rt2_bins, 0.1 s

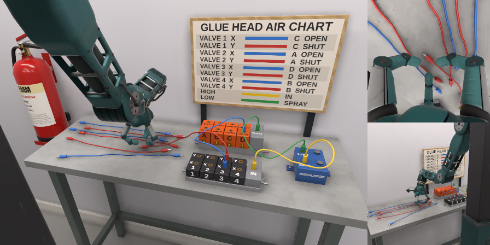R 467 122 28, 5 1 -100, 65 -76 3, 36, tips 0 -26 137, 23 13 137, -23 13 137. Base. Camera -189 -326 534, 80 35 -48, 37 -93 -5

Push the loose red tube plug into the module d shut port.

0 128 127 122 128 128 126 210 128 129 128 126 127 128 130 127 128 128 128 128
